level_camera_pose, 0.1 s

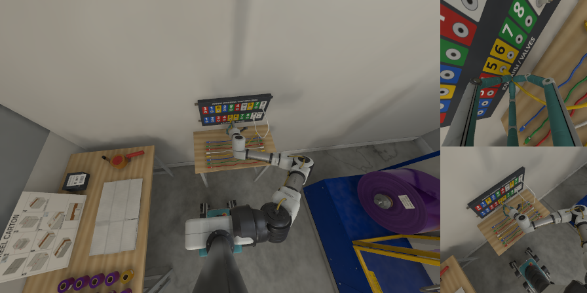R 83 966 661, -8 57 82, 5 82 -57, 4, tips 0 -12 200, 6 1 196, -7 0 196. Base. Camera 1137, 0 89 45, 100 0 0
R521741415492557582505582443004t500500500i500500500m500500500 B500500500

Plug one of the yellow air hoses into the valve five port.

R521742416491543590504590457010t500504499i482493492m518494492
